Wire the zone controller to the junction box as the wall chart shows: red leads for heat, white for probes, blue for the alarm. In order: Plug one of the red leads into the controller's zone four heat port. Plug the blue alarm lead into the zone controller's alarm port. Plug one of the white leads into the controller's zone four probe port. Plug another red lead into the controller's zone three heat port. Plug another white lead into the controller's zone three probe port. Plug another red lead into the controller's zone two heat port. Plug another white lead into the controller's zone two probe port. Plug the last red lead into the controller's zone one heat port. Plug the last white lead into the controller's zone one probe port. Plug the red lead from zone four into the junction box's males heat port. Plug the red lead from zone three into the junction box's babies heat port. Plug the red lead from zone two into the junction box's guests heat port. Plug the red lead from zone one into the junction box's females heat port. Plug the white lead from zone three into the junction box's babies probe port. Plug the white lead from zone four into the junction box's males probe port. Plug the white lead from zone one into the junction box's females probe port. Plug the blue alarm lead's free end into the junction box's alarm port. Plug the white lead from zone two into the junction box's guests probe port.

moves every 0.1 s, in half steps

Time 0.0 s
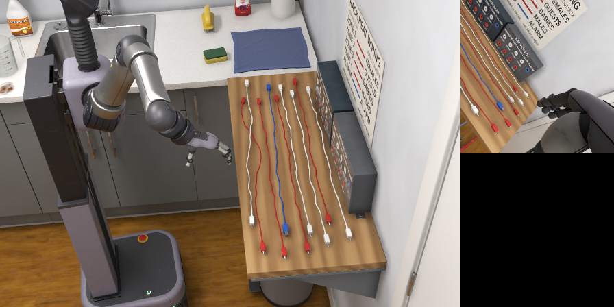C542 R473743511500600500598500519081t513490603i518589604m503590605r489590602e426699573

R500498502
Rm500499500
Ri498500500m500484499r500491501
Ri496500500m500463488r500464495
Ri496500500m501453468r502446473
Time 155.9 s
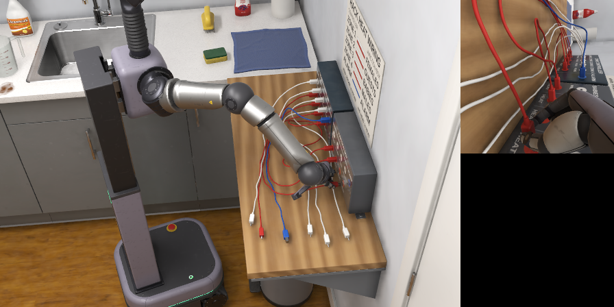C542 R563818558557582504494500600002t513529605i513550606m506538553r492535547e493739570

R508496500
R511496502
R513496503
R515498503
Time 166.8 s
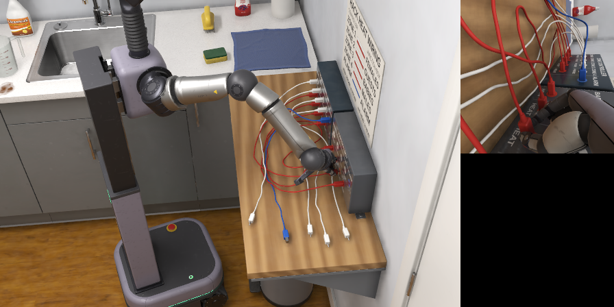C542 R567818572557582503494501600002t514529604i514549605m506538553r492536547e497736581

R515498503494490499500
R519500502492488500500r500501499
R523500503491488498500
R526500504491490498500
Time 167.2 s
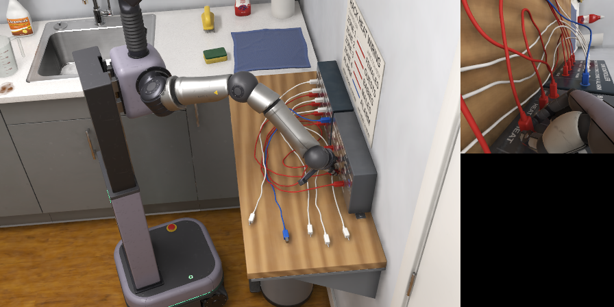C542 R568818572557582503487505599002t515530604i514550605m506538553r492537547e498738582

R528500504
R528500504498496498500
hold
Rt501529484
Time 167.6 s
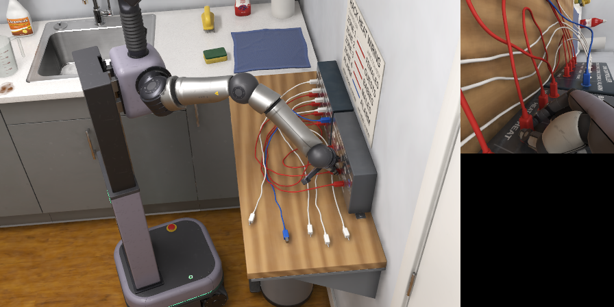C542 R569817572556583503485506599001t517531603i514550605m506538553r492537547e499740582

R517502502
hold
R515502503500502498500t500522490i504475488
R511502502502506498500t499508497i501491497
R507500503506510499500t500499500i500501500
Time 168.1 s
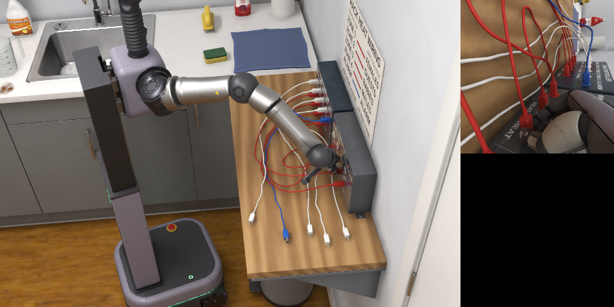C542 R569817572557582503486506599002t518531603i514552606m506538553r492537547e499740582

R502500502508514498500t499498500i500502500
R495498503510514500500t499496500i500502499
R492496502508512500500t499496500i500503500
R490492500506510501500t500497500
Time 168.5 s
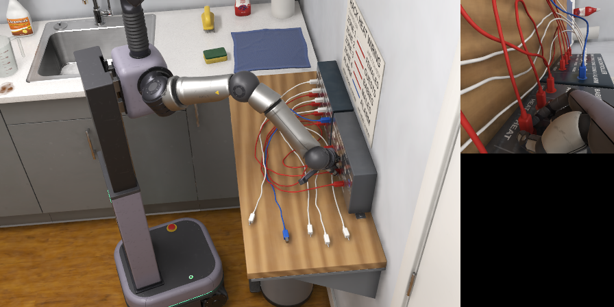C542 R569817572557582503494501600008t517526603i514555605m506538553r492537547e498737582

R478476493504512501500
R465458481502518500500t499498501m500499503r500499503
R455456465500532500500t497498501i499500500m500499506r500499504
R452466449498544500500t497498501r500499504
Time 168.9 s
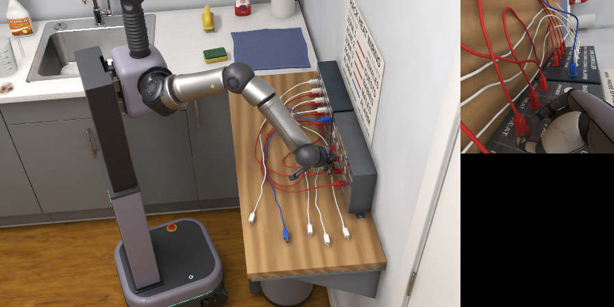C542 R564811568557582496507499600010t516524604i513556606m506537557r492536550e494729581

R456482440500552500500t497498501m499500505r500499504e464446484
R461494437500556500500t498499500m499500502r500499504e467458481
R472500439500558500500m500500502r500499504e474470483
R480502439498558500500m500500502
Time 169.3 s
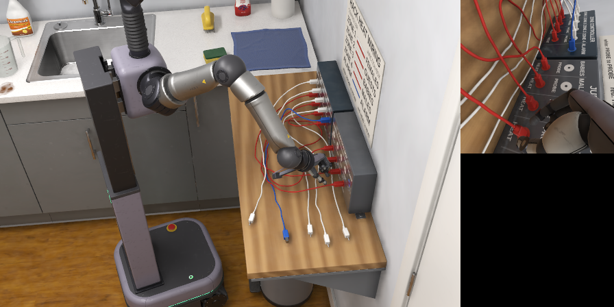C542 R558810556553582478540499592011t513523604i513556606m505537560r492534554e489721578

R491502441498558500500
R497504441498558500500
R503504442500558500500m500500501
R508506443500558500500
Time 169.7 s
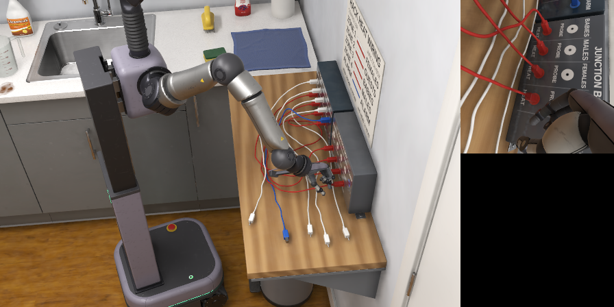C542 R557811545542582461569500572011t513523604i513556606m505537562r492534555e487719578

R512506442500558500500
R517506441498558500500
R521508438498558500500
R526512435498558500500
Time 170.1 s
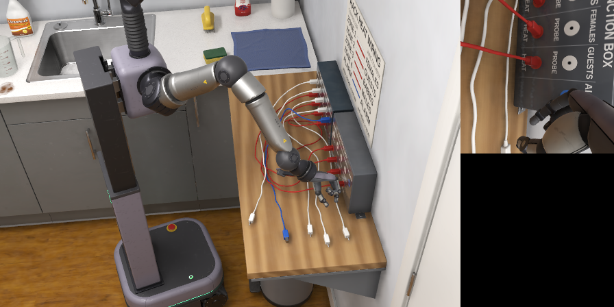C542 R560813534525582448590500544011t513523604i513556606m505537562r492534555e489722579

R534518431500558500500
R540524430500554498500
R546530438500540498500
R544532451498524498500
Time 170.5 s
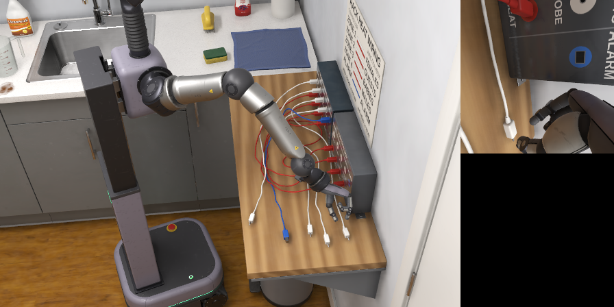C542 R566818522509582444599500516011t513523604i513556606m505537562r492534555e494732577

R530520469
R514508482
hold
hold
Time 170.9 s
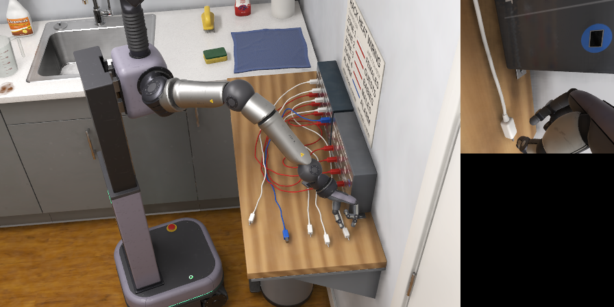C542 R569820519507582443599500513011t513523604i513556606m505537562r492534555e494738572

hold
R496516501500496500500
R494532499502492500500t499503501i500495500
R494542501502492500500t499504501i500494500
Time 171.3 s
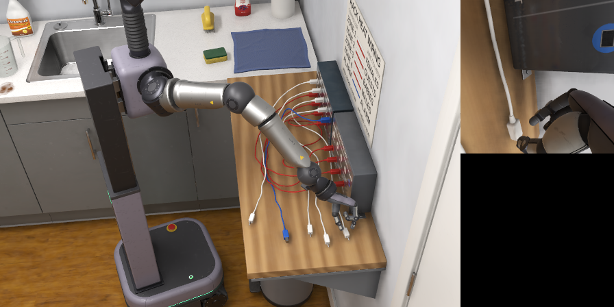C542 R569823519509582443599500516009t513524605i513554606m505537562r492534555e494739571

R494536501t499505500i500494500
R497524503t500506500i501493500
Ri500496500
Rt501507498i501492497m500500499
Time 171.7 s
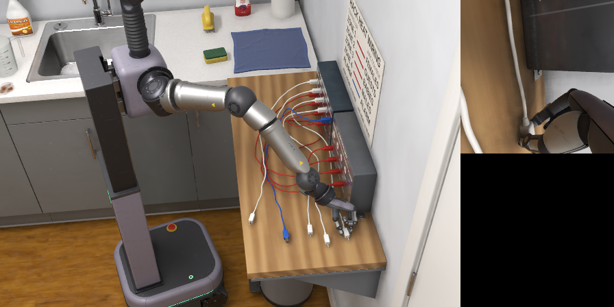C542 R569827519510582444598500517004t512527605i513550607m505537562r492534555e495743571

Rt502514495i502487494m500500497r500500498
Rt503518493i504482492
R497496503m500500497r500500498
R487480505t503518494i502482493m500500497r500500498
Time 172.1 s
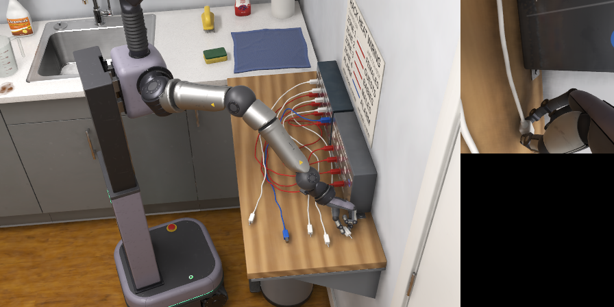C542 R569826519511582444598499517000t510529604i521548605m505537559r492534553e495743571

R473464506500498502500t504517494r500500498
R457426510498484500500t507516494i496483492m500500497r500500498
R439396522498468500500t508511496i496486494r500500498
R432392546500454500500t508510497i499489496m500500498r500500498
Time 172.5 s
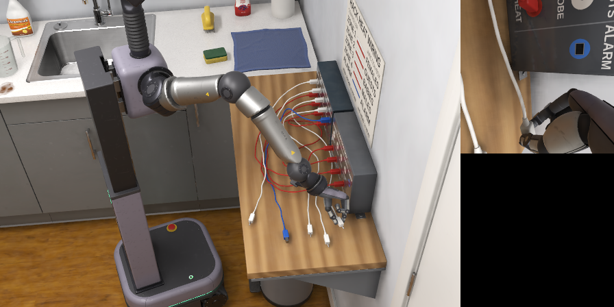C542 R562814521517582445596500529003t513527605i513549605m505537556r492534550e491730572

R434408570500446500500t505514496i502488496m500500498r500500498
R447436592500442502500t502516495i502487495m500500498r500500498
R460462605500440502500t501517494i503485494m500500498r500501498
R472480611500440502500t500518493i503482493m500501498
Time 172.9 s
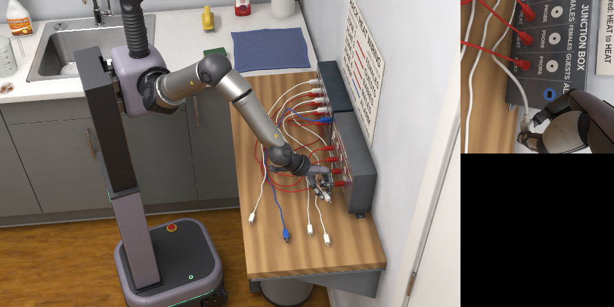C542 R554803536534582453581500559003t515528605i514549606m506537554r492535548e479715571

R476490612500440502500
R480496611502440500500r500501499e488482509
R479498609502440500500e492488508
R481496609502440500500e496490511
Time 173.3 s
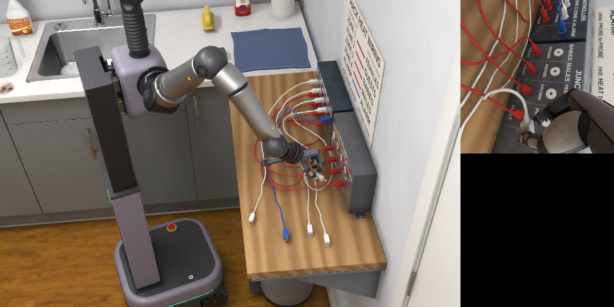C542 R551803555548582468555500584003t514529604i513550606m506538553r492536547e476710573

R481496609500440502500e502492518
R481496615500440502500
R482498619500440500500
R481498627500440500500t501514495i503484493
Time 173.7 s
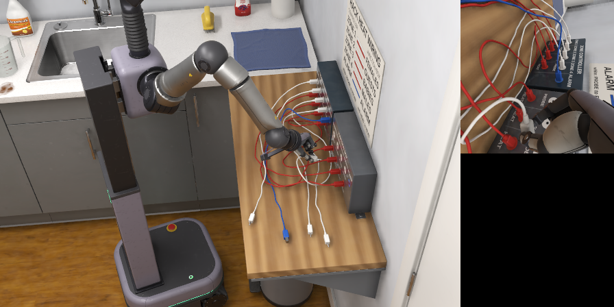C542 R548802576556582487522500598003t514529604i513550606m506538553r492536547e477709577

R489498632500444500500t501513496i503486495
R514498626500454500500t500508498i501491497
R543502611500468502500e538522541
R564504576502482502500t502509498m500500501e544532533
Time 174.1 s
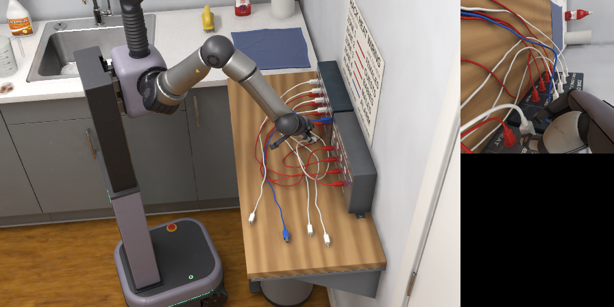C542 R552802597557582502496501600004t512527605i513549606m506538552r492536547e481709585

R567506542t503511497i501490497e542536523
R547502516t503513496i502488496
R522500505t503515495i502486495
R505496503500500498500t503516494i503485494m500500499
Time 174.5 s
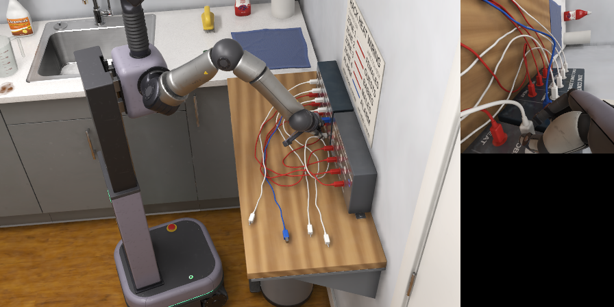C542 R560803600557582504494500600003t512528605i513549606m506538553r492536547e487714588

Rt503511496i502490496
R498498500t502509497i501491497
hold
Rm500500501
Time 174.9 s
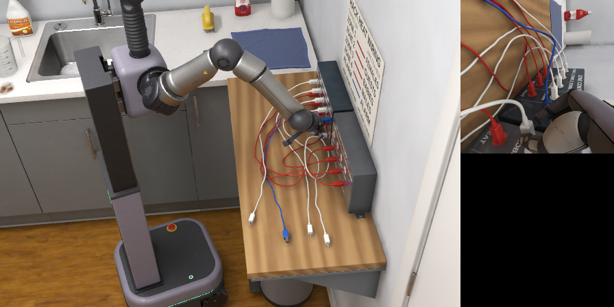C542 R560803600557582503494500600004t513527605i513549606m506538552r492536547e487714588

hold
R496498499
hold
hold
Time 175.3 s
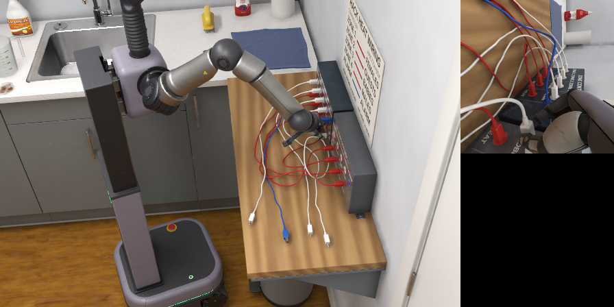C542 R559803600557582503494500600004t513527604i513549606m506538553r492536547e487714588

hold
R501496504500502502500
R503496505501504504500
R507496505
R511498504
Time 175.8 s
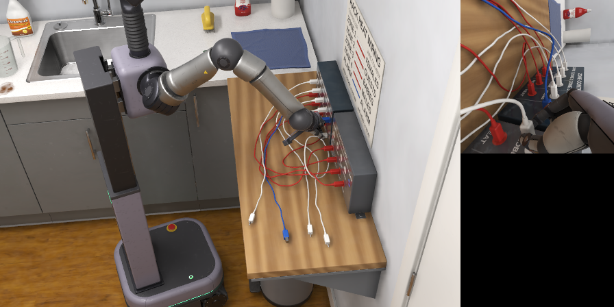C542 R560803600556583503496500600004t513527604i513549606m506538553r492536547e487714589

R513498503
R513498503
R513498501
R513498501
